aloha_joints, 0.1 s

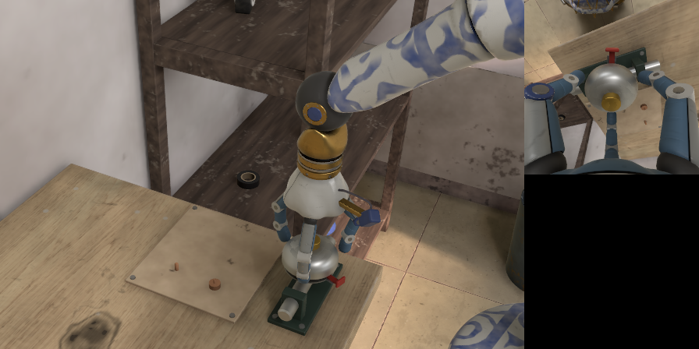R joints -24 16 -8 114 3 50 -42, 442 116 91, 0 0 -100, 55 84 0, 85, tips 0 -51 147, 44 26 147, -44 25 147. Torso joints 530. Camera 16 754 784, 51 -62 -59, -76 -65 3
[-0.425, 0.283, -0.147, 1.992, 0.048, 0.869, -0.736, 0.60, 0.000, -0.051, 0.147, 0.044, 0.026, 0.147, -0.044, 0.025, 0.147, 0.530]

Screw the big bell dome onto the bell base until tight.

[-0.356, 0.284, -0.063, 1.988, 0.011, 0.874, -1.155, 0.60, 0.000, -0.051, 0.147, 0.045, 0.026, 0.147, -0.043, 0.025, 0.147, 0.530]
